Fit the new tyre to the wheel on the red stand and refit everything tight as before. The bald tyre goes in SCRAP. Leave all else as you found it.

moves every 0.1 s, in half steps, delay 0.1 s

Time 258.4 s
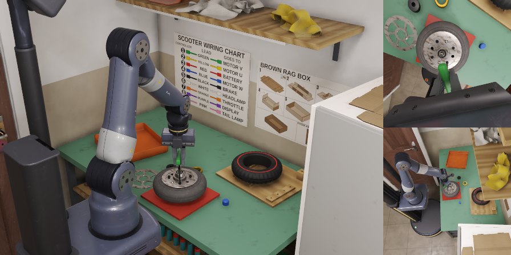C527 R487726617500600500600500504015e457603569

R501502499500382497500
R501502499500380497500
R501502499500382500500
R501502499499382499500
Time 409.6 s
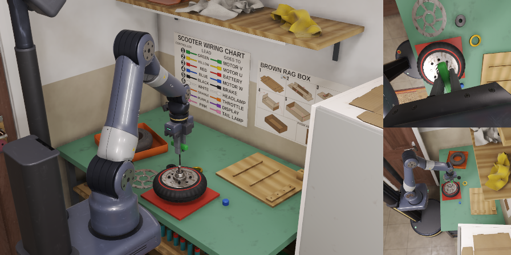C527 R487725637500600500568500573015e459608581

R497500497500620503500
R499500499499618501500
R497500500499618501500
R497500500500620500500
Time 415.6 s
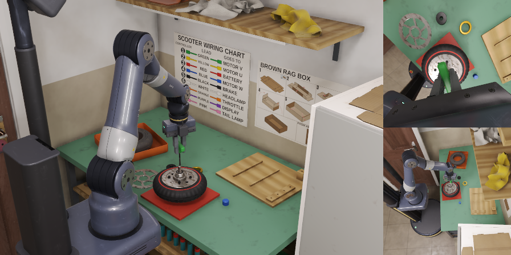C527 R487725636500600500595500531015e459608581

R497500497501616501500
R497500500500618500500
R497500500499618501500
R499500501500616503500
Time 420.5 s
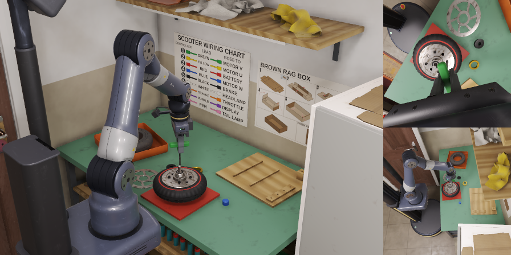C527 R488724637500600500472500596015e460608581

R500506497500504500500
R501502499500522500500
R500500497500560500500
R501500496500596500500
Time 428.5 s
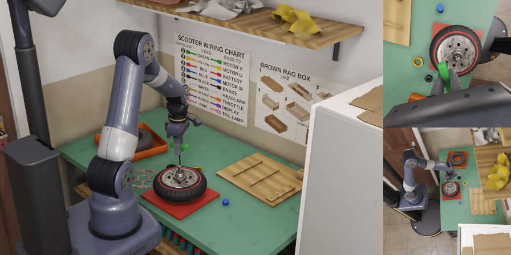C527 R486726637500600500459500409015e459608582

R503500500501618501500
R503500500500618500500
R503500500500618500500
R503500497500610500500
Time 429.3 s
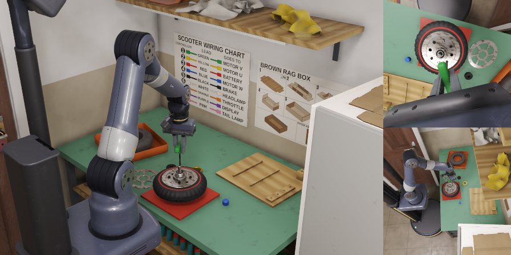C527 R487726638500600501403500525015e460608582

hold
R500494497500494500500
R500488497500482500500
R499488499501444499500
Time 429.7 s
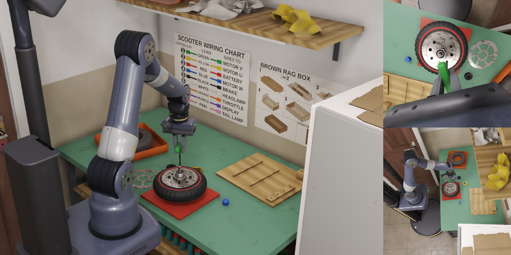C527 R487725638500600500403500523015e460608582

R499492499501404499500
R497498497500384500500
R497498497500384500500
R497500497500384500500
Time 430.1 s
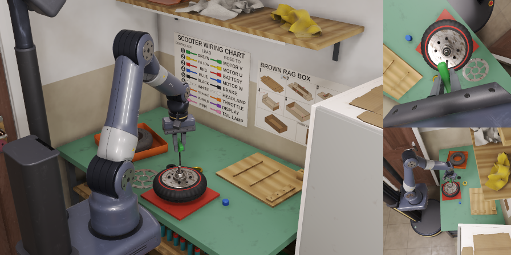C527 R487724638500600500407500463015e459608581

R497498497500382500500
R499498496499384499500
R500498494499384499500
R500500494500384500500
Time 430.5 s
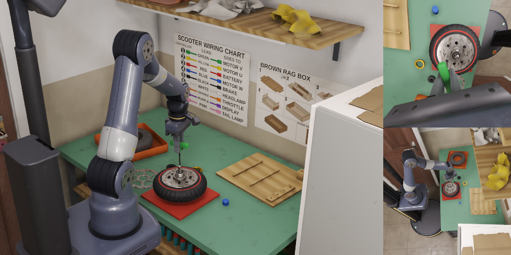C527 R486724637500600500470500405015e459607581

R501500496500382500500
R501498496500382500500
R501498496500382500500
R501500496500382500500
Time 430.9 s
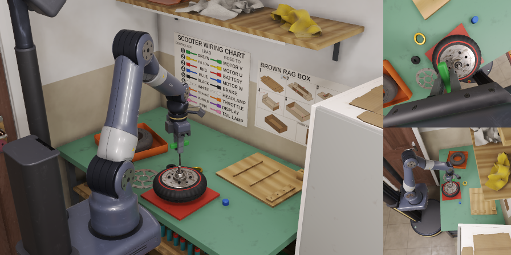C527 R487724637500600500553500415015e459607580

R501500496499382499500
R503500497499382499500
R503498497500380500500
R504498499500384500500
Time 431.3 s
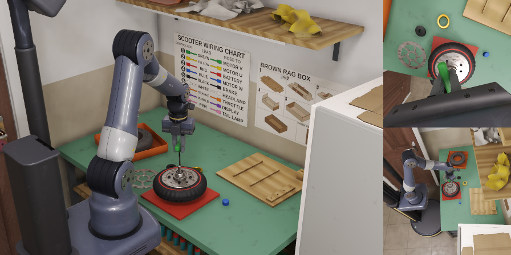C527 R487724636500600500599500489015e459607580

R504498499501384499500
R503500500501384499500
R501498499500382500500
R500498500499382499500
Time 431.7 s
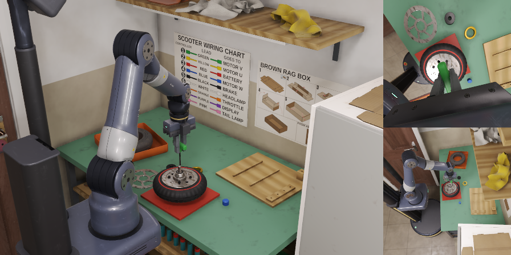C527 R488724637500600500572500569015e459607580

R501498501500382500500
R501500501500382500500
R501502501501392499500
R500506500501430499500
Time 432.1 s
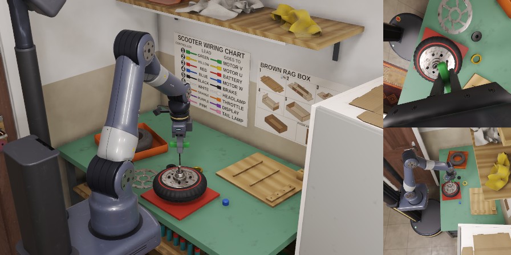C527 R488724637500600500493500600015e460608581

R499510499
R500506497500504500500
R501502499500522500500
R500500497500560500500
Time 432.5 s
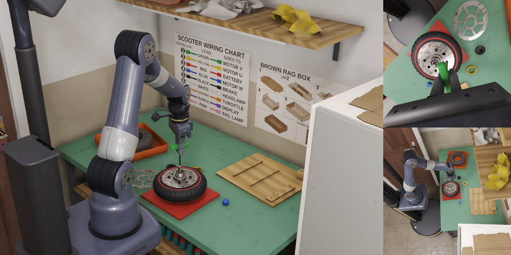C527 R488726637500600500464500593015e460608582

R501500496500596500500
R500500494501612501500
R500500494501612501500
R499500496500616500500
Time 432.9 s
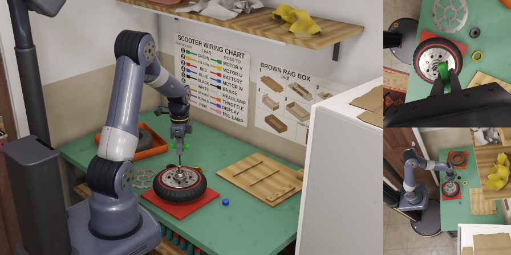C527 R488726637500600501536499593015e460608581

R497500497499614501500
R497500497500614500500
R497500497501614501500
R497500497501614501500
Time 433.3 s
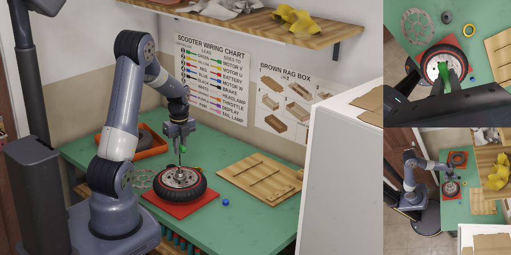C527 R487726637500600500590500544015e460608581

R499500499500616503500
R497500500500616503500
R497500500501614501500
R497500500500614500500
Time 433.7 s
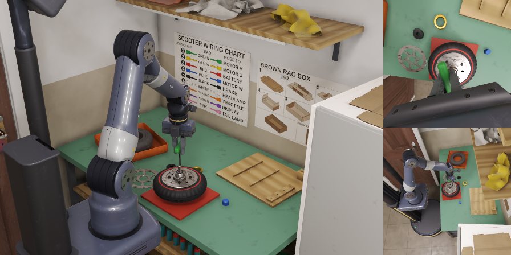C527 R487726637500600500591500459015e459608581

R499500501501614501500
R499500501501614501500
R500500500501614501500
R500500500501614501500
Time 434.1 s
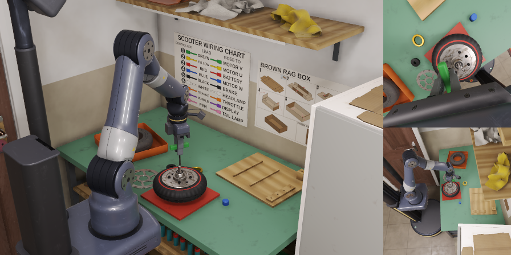C527 R486726637500600500528500404015e459608582

R501500501501616501500
R501500501500614500500
R501500501500612500500
R503500500501598501500
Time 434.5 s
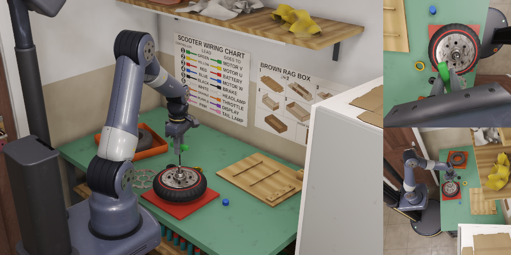C527 R487726638500600500446500416015e460608582

R501500499501584501500
R501500499500574500500
R501500499500564500500
R501500499500538500500
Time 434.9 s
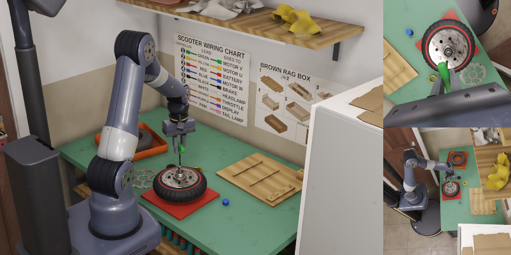C527 R487726638500600500406500466015e460608582

R501500499500514500500
hold
R500500497500504500500
hold
R500500497500502500500
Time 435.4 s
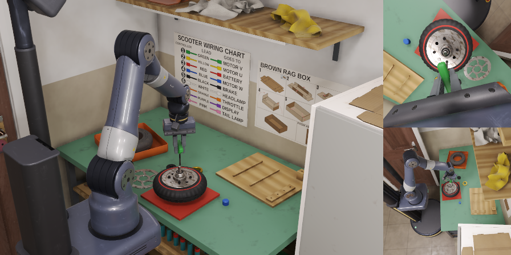C527 R487726638500600500402500481016e460608582

R500500500500488500500
R500500500500476500500
R500500500501480499500
hold
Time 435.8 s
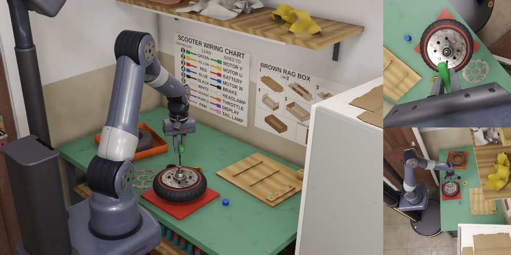C527 R487726638500600500404500471016e460608582

hold
hold
R501488499
R501476499500496500500
R500470497500472500500
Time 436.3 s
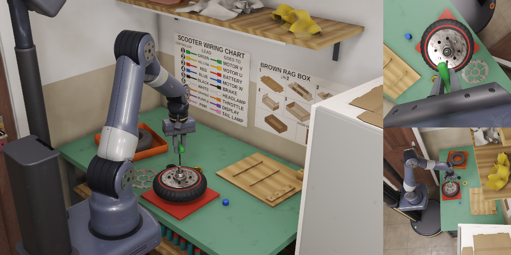C527 R487725638500600500405500469015e459608582

R500470497500446500500
R500472497500420500500
R500474497500400500500
R500476494500394500500
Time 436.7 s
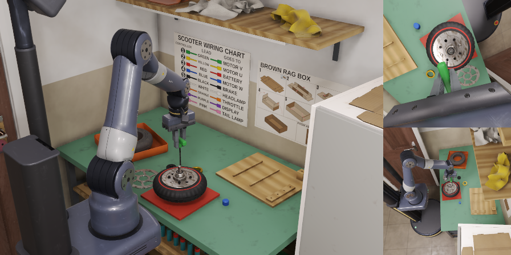C527 R487719638500600500423500436015e458606578

R500476492500392500500
R500478489500392500500
R500478489500392500500
R502482484499392499500
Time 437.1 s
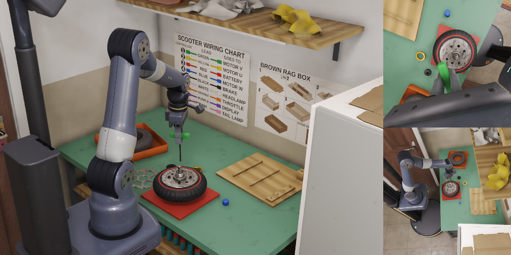C527 R487714637500600500493500400015e456605575

R502484482499390499500
R500488477500392500500
R500492477500392500500
R502494476500390500500
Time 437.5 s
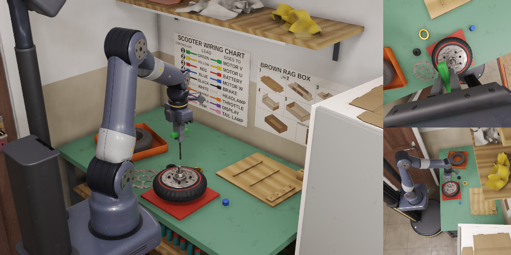C527 R487711633500600500567500426015e455603571

R502498476499390499500
R500500475499392499500
R500500475500390500500
R500502475500390500500
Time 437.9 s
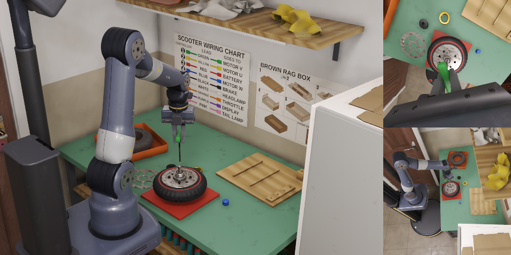C527 R487710628500600500600500499015e454602567

R502504476500392500500
R502506476499390499500
R502508476500390500500
R502510479500392500500
